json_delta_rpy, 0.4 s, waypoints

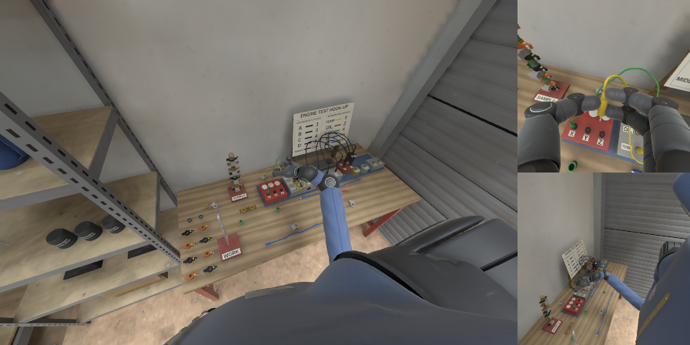R 746 -377 250, 78 15 -61, 21 -98 2, 5, tips 0 -16 158, 15 11 159, -15 12 159. Base. Camera 128 -31 1011, 62 -21 -75, -33 -94 0

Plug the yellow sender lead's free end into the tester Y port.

{"arm": {"position": {"x": -31.8, "y": 6.3, "z": -45.2}, "rotation": {"roll": 4.0, "pitch": -10.6, "yaw": 26.4}, "grip": 0.00, "thumb": {"thumb_x": 0.0, "thumb_y": 13.1, "thumb_z": -8.5}, "index": {"index_x": 0.0, "index_y": -10.8, "index_z": -6.0}, "middle": {"middle_x": 0.0, "middle_y": -11.3, "middle_z": -5.9}}}
